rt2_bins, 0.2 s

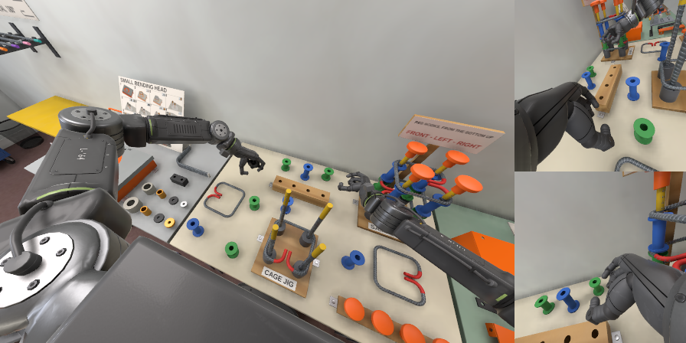R 583 -106 143, 34 77 -54, 91 -41 0, 23, tips 13 14 90, 14 64 91, 5 36 62, -8 34 56, -18 33 50. L 492 208 128, -29 -27 -92, -66 75 -1, 20, tips 14 -16 91, 14 -63 92, 5 -36 62, -8 -34 55, -18 -33 50. Base. Camera 124 31 642, 58 25 -78, 40 -92 0

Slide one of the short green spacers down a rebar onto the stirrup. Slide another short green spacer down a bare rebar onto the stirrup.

0 143 129 120 125 129 121 183 128 128 128 128 128 128 128 128 128 128 128 128 128 128 128 155 132 122 120 137 153 190 128 128 128 128 128 128 128 128 128 128 128 128 128 128 128 128 128 128
